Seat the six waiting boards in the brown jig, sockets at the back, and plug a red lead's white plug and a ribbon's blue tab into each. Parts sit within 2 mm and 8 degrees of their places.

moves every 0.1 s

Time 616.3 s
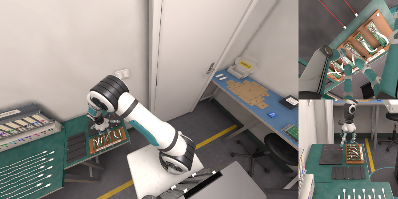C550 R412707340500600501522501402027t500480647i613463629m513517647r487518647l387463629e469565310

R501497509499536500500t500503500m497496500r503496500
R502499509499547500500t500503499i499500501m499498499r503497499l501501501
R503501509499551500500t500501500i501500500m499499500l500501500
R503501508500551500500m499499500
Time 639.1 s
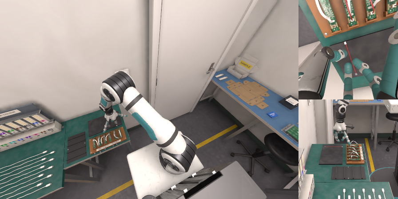C550 R422714363498600502439498579019t500482647i613464629m510514646r490514647l392464633e472570323

R500520509500533500500l497499498
R501524504501516500500l496499496
R501516501501506501500
hold
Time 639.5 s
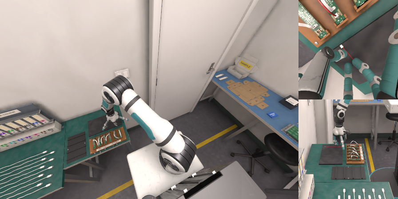C550 R422722365499600503460497592019t500482647i613464629m510514646r490514647l389464630e470577326

hold
Rl499500499
R501500499
R501503499
R502507499
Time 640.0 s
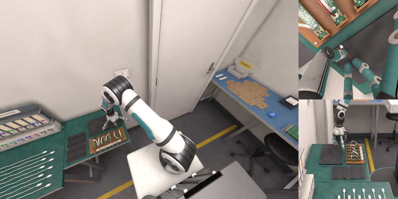C550 R422723365499600503459497591019t500482647i613464629m510514646r490514647l387463629e470577326

R502506499
R501503500
R501502500500500500500
R502502499
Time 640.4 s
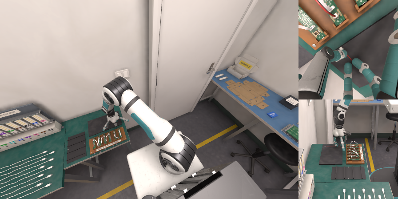C550 R422725365499600503459497591019t500482647i613464629m510514646r490514647l387463629e469579327

R502501497
R503499496
R503499495
R503499495
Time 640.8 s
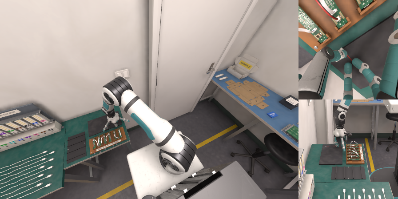C550 R422726364499600503459497591019t500483647i613464629m510514646r490514647l387463629e469579326

R502497497
R501496498
R502497498
R503499497
